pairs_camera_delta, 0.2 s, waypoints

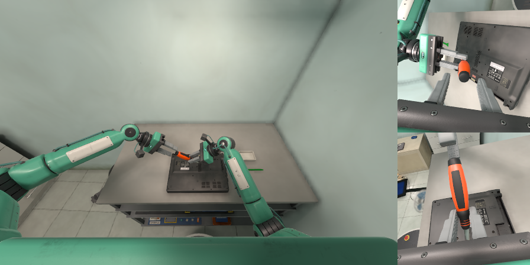R -41 140 706, -81 41 42, -1 -72 69, 21. L -131 92 654, 76 44 47, -64 54 55, 48. Base. Head 0 46. Camera 759, 0 -69 -72

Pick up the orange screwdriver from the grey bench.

R: position x=+0 y=+0 z=+0 rotation rx=+0.1 ry=+0.1 rz=+0.0 grip=-21 | L: position x=+44 y=+27 z=+28 rotation rx=+0.0 ry=-0.1 rz=+0.1 | base forward=+0 left=+0 turn_left=+0.0 | head pan=+0.6 tilt=+0.0
